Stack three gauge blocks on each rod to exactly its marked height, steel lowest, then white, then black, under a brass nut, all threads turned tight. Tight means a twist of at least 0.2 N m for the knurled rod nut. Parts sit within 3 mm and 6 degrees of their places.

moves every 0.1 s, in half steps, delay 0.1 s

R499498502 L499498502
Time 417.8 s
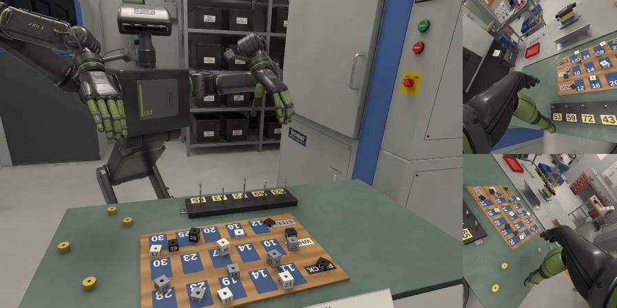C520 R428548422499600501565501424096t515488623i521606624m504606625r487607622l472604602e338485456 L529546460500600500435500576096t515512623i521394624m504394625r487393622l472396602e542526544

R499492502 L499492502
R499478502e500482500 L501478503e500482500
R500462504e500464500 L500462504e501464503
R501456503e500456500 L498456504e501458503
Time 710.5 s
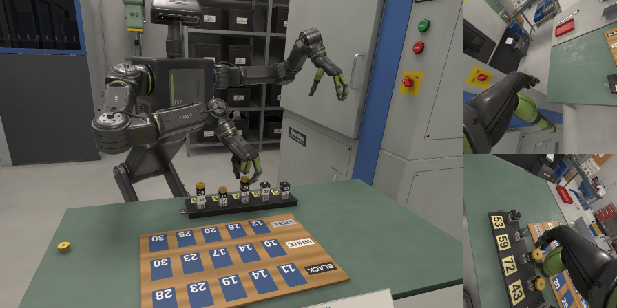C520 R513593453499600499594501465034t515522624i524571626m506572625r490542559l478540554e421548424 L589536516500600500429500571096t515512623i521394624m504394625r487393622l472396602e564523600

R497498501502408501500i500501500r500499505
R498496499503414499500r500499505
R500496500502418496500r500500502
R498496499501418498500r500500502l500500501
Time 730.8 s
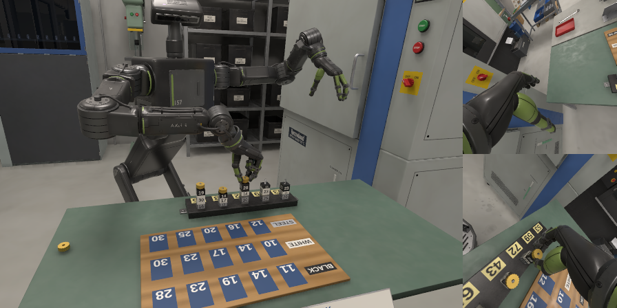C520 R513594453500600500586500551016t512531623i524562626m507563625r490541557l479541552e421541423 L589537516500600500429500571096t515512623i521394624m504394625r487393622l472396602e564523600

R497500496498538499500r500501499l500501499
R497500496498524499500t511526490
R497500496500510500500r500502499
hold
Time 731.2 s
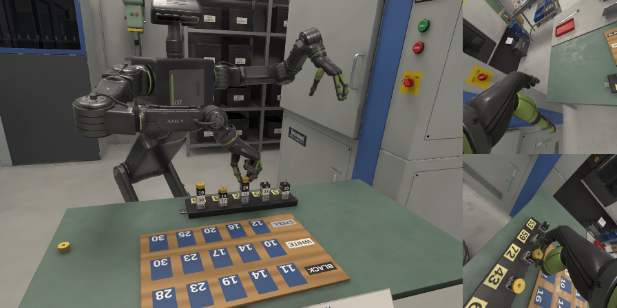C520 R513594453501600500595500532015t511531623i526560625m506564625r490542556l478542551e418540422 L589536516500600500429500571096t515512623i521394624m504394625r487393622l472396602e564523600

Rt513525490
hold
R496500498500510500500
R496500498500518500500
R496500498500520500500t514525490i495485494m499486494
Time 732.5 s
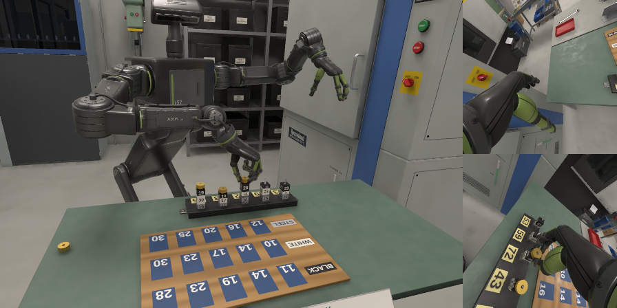C520 R513594452500600500599500517016t515531623i525564626m506561624r490543556l478542551e418540422 L589537516500600500429500571096t515512623i521394624m504394625r487393622l472396602e564523600

R497496505t498497500i501501500m500505501
R498496504t499495500i500503500m500506501
R499496502t501491500i500508499m500509500r500498504l500498504
R499494502t502493501i498507500m500506500l500499503
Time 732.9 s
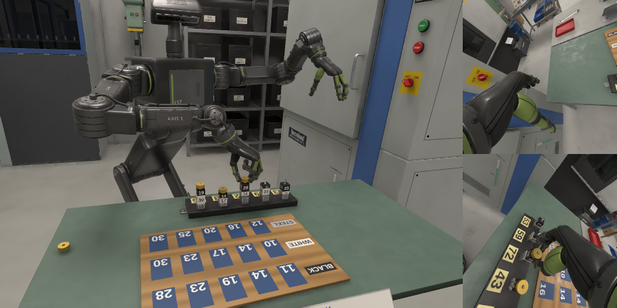C520 R513593453500600500599500516022t513528623i526566626m506566625r490543556l478542551e418540422 L589536516500600500429500571096t515512623i521394624m504394625r487393622l472396602e564523600

R499484502t502496501i498504500r500498507l501498506
R499476502r500500504
R497472501r500500502l500500503
R497474501r500500502l500500502e499482497
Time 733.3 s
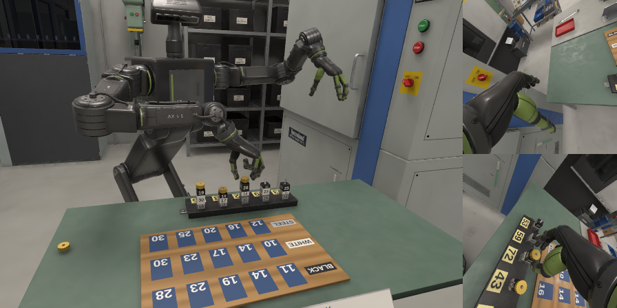C520 R513591453500600500599500517035t515522624i524572626m506572625r490541562l479539556e418539422 L589536516500600500429500571096t515512623i521394624m504394625r487393622l472396602e564523600

R497484501r500500502l500500502
hold
Rr500500502
R498498499l501500501
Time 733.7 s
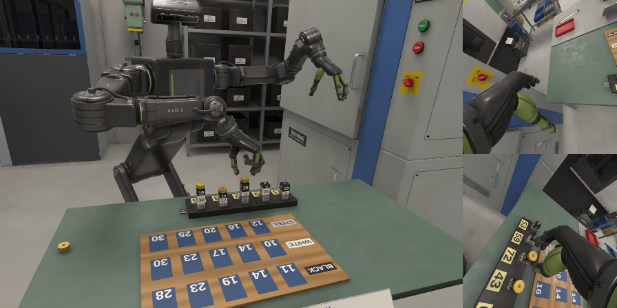C520 R513588453500600500599500517035t515522624i524572626m506572625r490541565l478539559e418537422 L589536516500600500429500571096t515512623i521394624m504394625r487393622l472396602e564523600

R496496498r500499501
R487492496500502500500r500499501
R470488488
R445492475500506500500
R422498464500508500500
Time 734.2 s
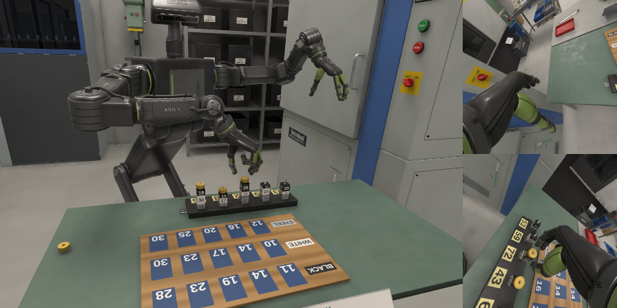C520 R509586451500600500599500515035t515522624i524572626m506572625r490540566l479539560e411536421 L589537516500600500429500571096t515512623i521394624m504394625r487393622l472396602e564523600

R409502458501508498500
R406506456501510498500
R406510456500510500500
R408510457499508502500
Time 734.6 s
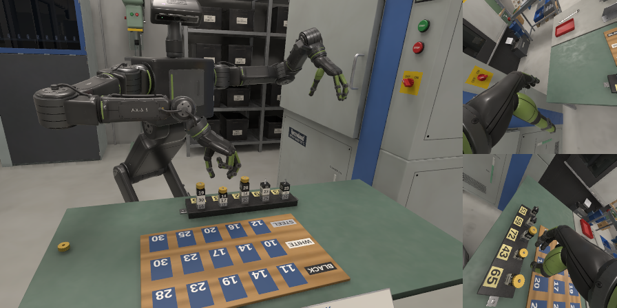C520 R492587443501600500600499509035t515522624i524572626m506572625r490540566l479539560e394535423 L589536516500600500429500571096t515512623i521394624m504394625r487393622l472396602e564523600

R408512457499508502500
R408512457500510500500
R408514457502510501500
R409514458502510501500
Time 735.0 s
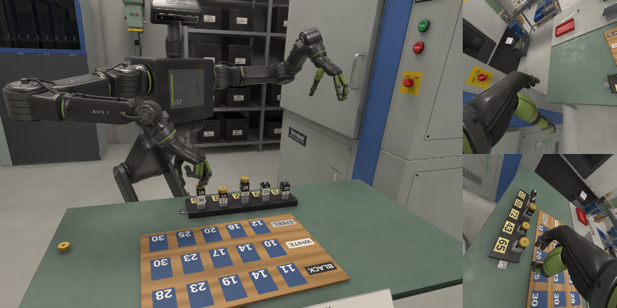C520 R472590433500600500600500502035t515522624i524572626m506572625r490540566l479539560e373533430 L589536516500600500429500571096t515512623i521394624m504394625r487393622l472396602e564523600

R409516458500510500500
R409516458500508500500
R408516457499508502500
R409516458500510500500e451484545
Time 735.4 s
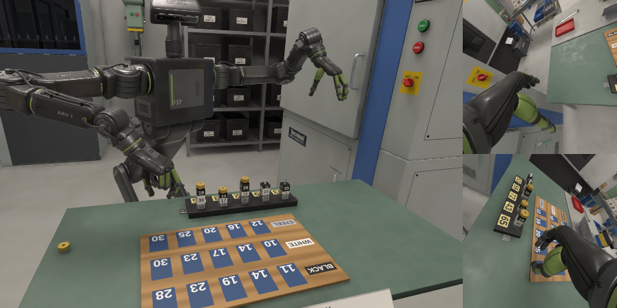C520 R452593423501600500600499494035t515522624i524572626m506572625r490540566l479539560e357528441 L589536516500600500429500571096t515512623i521394624m504394625r487393622l472396602e564523600

R409516458500510500500e460488545
R411518459500508500500
R409520458500508500500
R409520458500510500500
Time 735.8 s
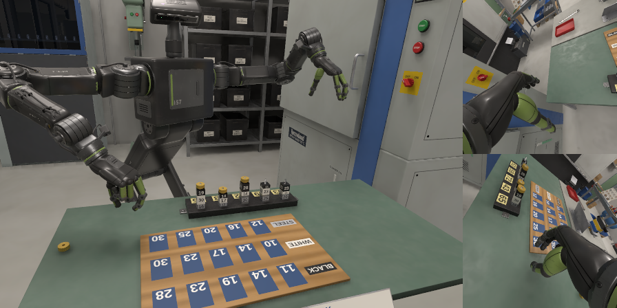C520 R432597414501600500599499487035t515522624i524572626m506572625r490540566l479539560e348524452 L589536516500600500429500571096t515512623i521394624m504394625r487393622l472396602e564523600

R412520457500510500500
R414522458499508502500
R416526459499508502500
R422528464500508500500
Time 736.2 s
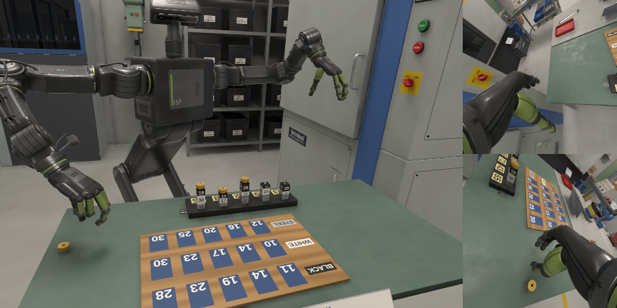C520 R412602404500600500598500480035t515522624i524572626m506572625r490540566l479539560e344523457 L589536516500600500429500571096t515512623i521394624m504394625r487393622l472396602e564523600

R443526475500506500500
R466520483499504502500
R486510493
hold
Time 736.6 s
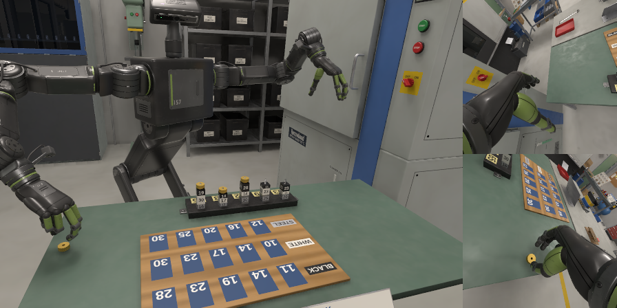C520 R399608398500600500597500475035t515522624i524572626m506572625r490540566l479539560e343524458 L589536516500600500429500571096t515512623i521394624m504394625r487393622l472396602e564523600

hold
hold
hold
R504498502
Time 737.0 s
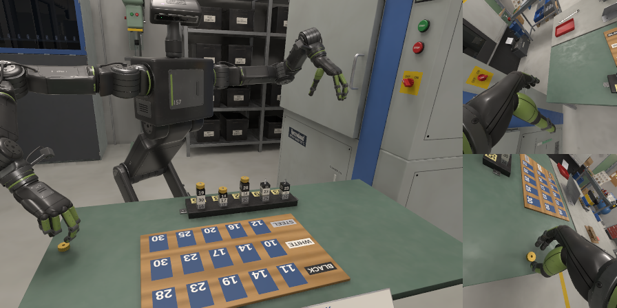C520 R399609398500600500597500475035t515522624i524572626m506572625r490540566l479539560e343524458 L589536516500600500429500571096t515512623i521394624m504394625r487393622l472396602e564523600

R505498503
R504498502
hold
hold
R499508502
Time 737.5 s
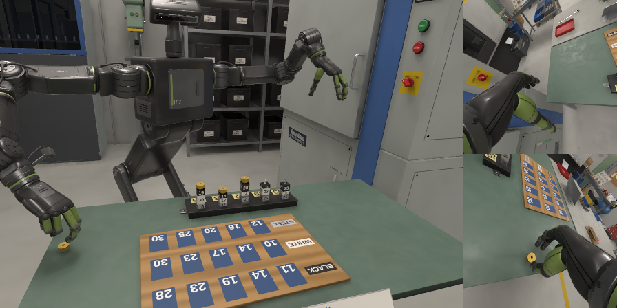C520 R399609398500600500597500475035t515522624i524572626m506572625r490540566l479539560e343524458 L589536516500600500429500571096t515512623i521394624m504394625r487393622l472396602e564523600

R499518502
R499524502
R501528503t500505500i499494500m500494500
R502524501m500490500
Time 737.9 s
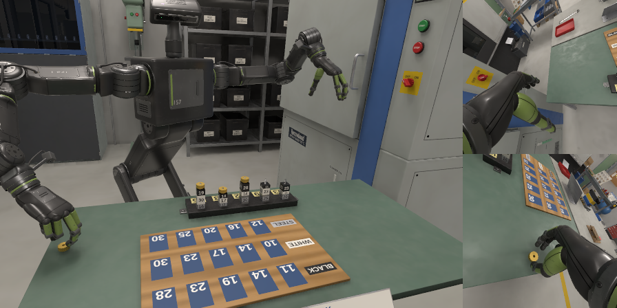C520 R399612398500600500597500475035t515522624i524572626m506572625r490540566l479539560e344525457 L589536516500600500429500571096t515512623i521394624m504394625r487393622l472396602e564523600

R500518500t500505500i500494500m500495500
R499510502t500505500i500494500m500495500
Rt500505500m500497500
R501498503t500501500i500499500m500499500
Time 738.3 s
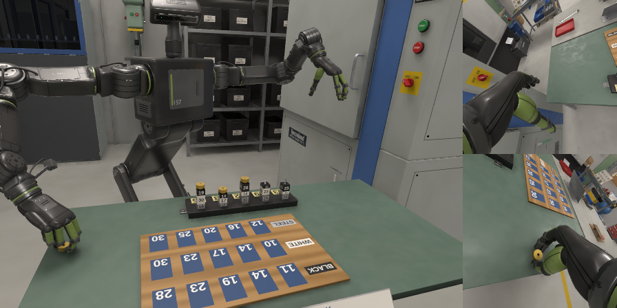C520 R399617398499600500597500475022t515527625i524565626m506565626r490540566l479539560e345526455 L589536516500600500429500571096t515512623i521394624m504394625r487393622l472396602e564523600

Rt501507498i499497499m500497498r500500499l500500499
Rt502514496i499494498m500494497r500500497l500500497
Rt502516495i499492497m499492496
R500496500t501517495i499491497m499491497r500500497
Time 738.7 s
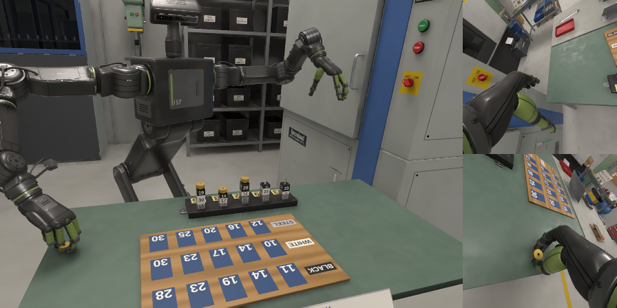C520 R399617398499600500597501475019t515529624i524563626m507564625r490540564l479539558e345526455 L589536516500600500429500571096t515512623i521394624m504394625r487393622l472396602e564523600

R502486501r500500497l501501498
R508474506t501517495i498491497m500491497l501501498
R530464517500492500500r500500497l501501498e493498510
R554458526500486500500r500500497l500500498
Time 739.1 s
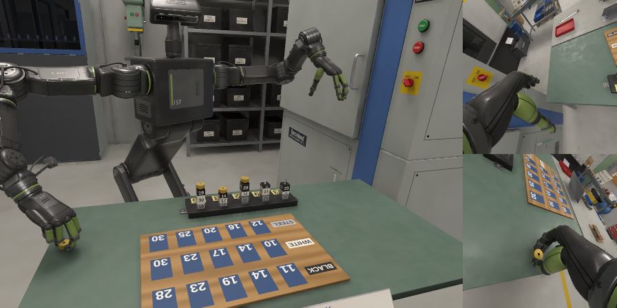C520 R400614399499600500597500475018t515530624i524562625m506563625r490540561l479540556e345525456 L589536516500600500429500571096t515512623i521394624m504394625r487393622l472396602e564523600

R575458534500480500500
R585462540500474500500r500501497l500500498
R591464542500472500500
R592466543500474500500
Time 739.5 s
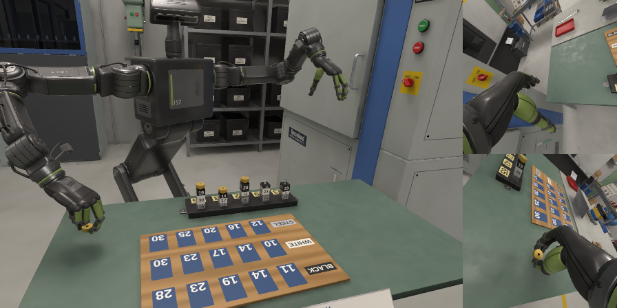C520 R415606405500600500599500490018t515530624i523562625m506563625r490540559l479540553e346525454 L589536516500600500429500571096t515512623i521394624m504394625r487393622l472396602e564523600

R591470542500474500500t502516495i499492498r499501499l500501498
R591470542500474500500
R591472542500474500500
R592472543501474498500r500502499
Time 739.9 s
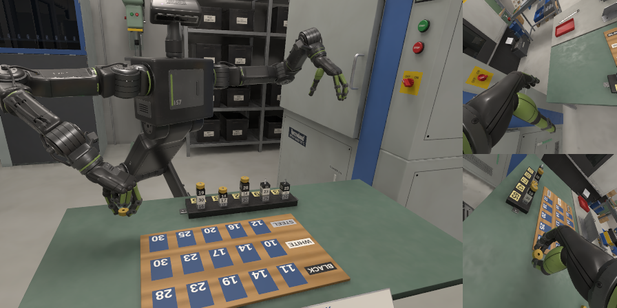C520 R435600415499600500600501510018t515530624i523562625m506563625r490541557l478541551e352527447 L589536516500600500429500571096t515512623i521394624m504394625r487393622l472396602e564523600

R592474543501474498500m500492497
R592474543500474500500t501515496
R592476543498474499500
R592476543498474499500t501514496e577506451
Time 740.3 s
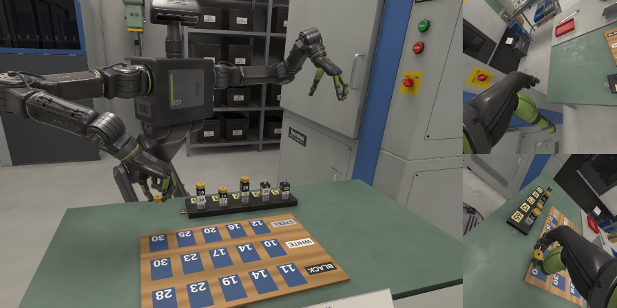C520 R455594424500600500596500529018t515530624i524562625m506563625r490543556l478541551e364530436 L589536516500600500429500571096t515512623i521394624m504394625r487393622l472396602e564523600

R590476544500474500500e585502455
R590476544500474500500i499493498m500493497e594504459
R592480545501474498500t501514496e600502464
R592482543501474498500
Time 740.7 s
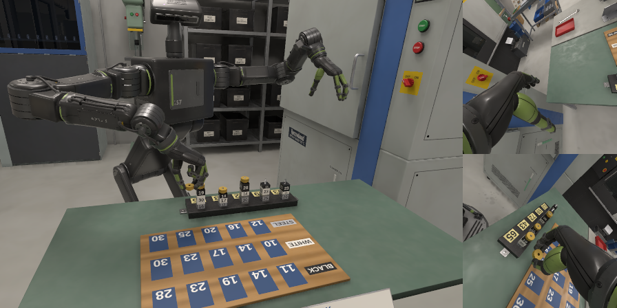C520 R476590433500600500588500548018t515529624i524562625m506563625r490543556l478541551e383532426 L589536516500600500429500571096t515512623i521394624m504394625r487393622l472396602e564523600

R592482543500474500500t501513496
R592482545498472499500
R592486545499472497500
R592488545501474498500
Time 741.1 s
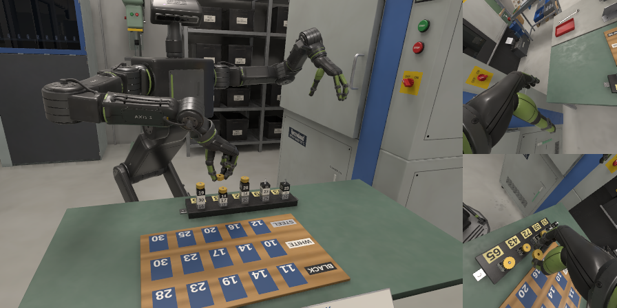C520 R499586443500600500574500567018t515529624i524562625m507563625r490543556l478541551e412533421 L589536516500600500429500571096t515512623i521394624m504394625r487393622l472396602e564523600

R591492542500474500500e616498512
R591494542500474500500
R589502541499476497500t502515496
R581512540499476497500
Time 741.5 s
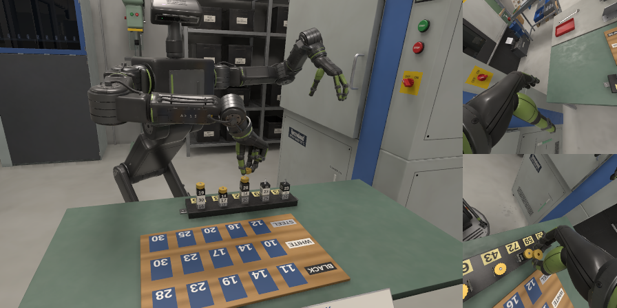C520 R517585451499600500561500579018t515529624i524562625m507563625r490543556l478541551e431533424 L589536516500600500429500571096t515512623i521394624m504394625r487393622l472396602e564523600

R554520526500482500500
R526522515500490500500
R507512504
R497502501501498498500
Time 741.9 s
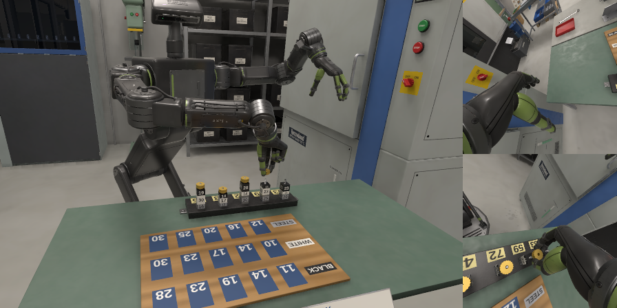C520 R531590458499600500550500587018t515529624i524562625m507563625r490543556l478541551e447536430 L590537516500600500429500571096t515512623i521394624m504394625r487393622l472396602e564523600

hold
hold
hold
R498498499
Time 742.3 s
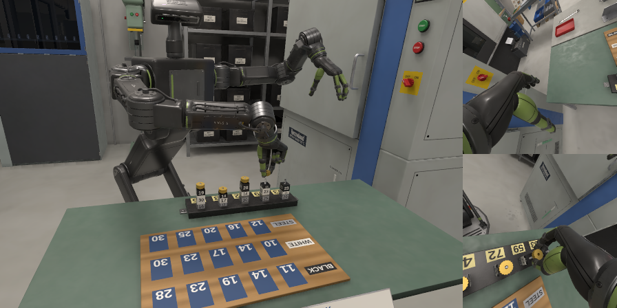C520 R531590458500600500549500587018t515529624i524562625m507563625r490543556l478541551e447537430 L589536516500600500429500571096t515512623i521394624m504394625r487393622l472396602e564523600

R498502499
R496508498
R496514498
R496514498
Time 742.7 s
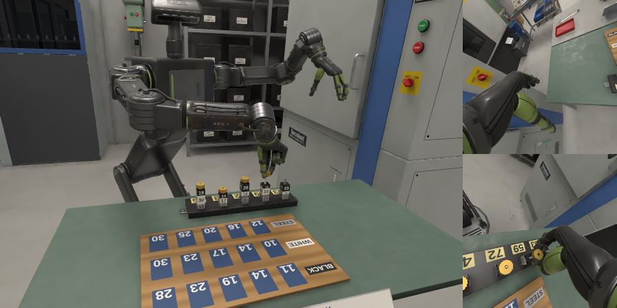C520 R531591458500600500549500587018t515529624i524562625m507563625r490543556l478541551e447538430 L589536516500600500429500571096t515512623i521394624m504394625r487393622l472396602e564523600

R498510499
R498508499
R497506501
hold
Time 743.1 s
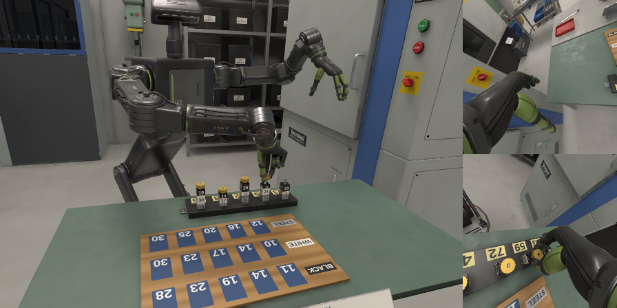C520 R531594457500600500549500587018t515529624i524562625m507563625r490543556l478541551e447539431 L589536516500600500429500571096t515512623i521394624m504394625r487393622l472396602e564523600

hold
hold
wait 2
R494496499e501492498
hold
